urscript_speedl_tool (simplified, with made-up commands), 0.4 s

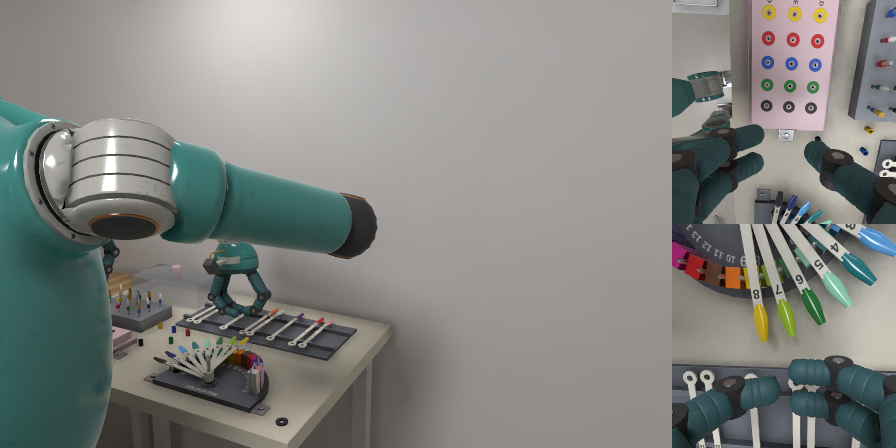R -171 408 942, 10 99 -7, -91 12 39, 5, tips 0 -11 128, 12 11 129, -12 11 129. L -439 331 916, -1 100 1, 42 0 91, 29, tips 0 24 146, 12 -22 147, -12 -22 147. Base. Camera 474, 0 23 97, 100 -1 0

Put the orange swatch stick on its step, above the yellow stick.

right: speedl(in_tool([-0.175, 0.053, 0.043, 0.15, 0.00, 0.10]), a=5)
right: rq_move(241)
right: set_thumb([0.000, -0.007, 0.006])
right: set_index([0.000, 0.003, 0.005])
right: set_middle([0.000, 0.003, 0.005])
left: speedl(in_tool([0.000, 0.000, 0.000, 0.00, 0.00, 0.00]), a=5)
left: rq_move(196)
left: set_thumb([0.000, 0.000, 0.000])
left: set_index([0.000, 0.000, 0.000])
left: set_middle([0.000, 0.000, 0.000])
set_base([0.000, 0.000, 0.000])
